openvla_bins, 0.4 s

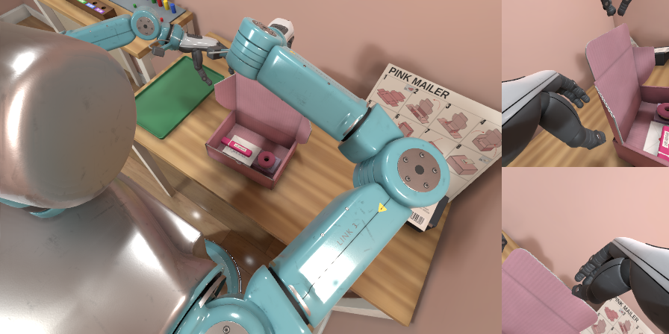R 62 -250 589, 14 15 98, 42 -90 8, 6, tips 15 34 125, 21 54 126, 4 56 125. L -91 -269 747, 37 66 66, -89 45 5, 56, tips 15 -11 124, 21 -82 126, 4 -82 125. Base. Camera 1553, 2 -45 -89

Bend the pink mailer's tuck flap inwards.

126 125 131 127 131 137 0 128 132 128 128 127 128 128 126 128 128 128 128 128 128 128 150 128 128 128 128 128 128 128 128 128 128 128 128
